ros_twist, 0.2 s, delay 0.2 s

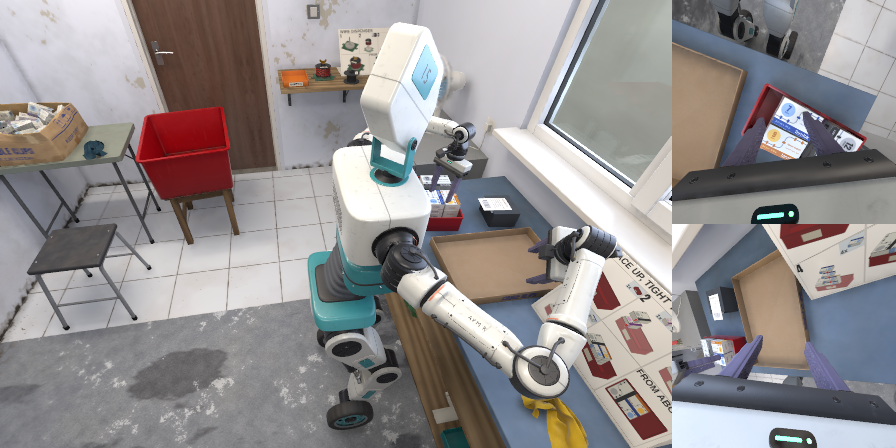R 466 -177 225, 15 48 -86, -34 -80 -50, 78. L 388 273 142, -10 -2 -99, -48 87 4, 70. Base. Camera -185 -707 955, 12 72 -68, 99 -15 1

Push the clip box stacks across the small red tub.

right_twist: {linear: {x: 0.000, y: 0.000, z: 0.000}, angular: {x: 0.00, y: 0.00, z: 0.00}}
right_gripper: {position: 0.078}
left_twist: {linear: {x: 0.012, y: -0.033, z: -0.003}, angular: {x: 0.06, y: -0.06, z: 0.72}}
left_gripper: {position: 0.062}
cmd_vel: {linear: {x: 0.000, y: 0.000}, angular: {z: 0.00}}
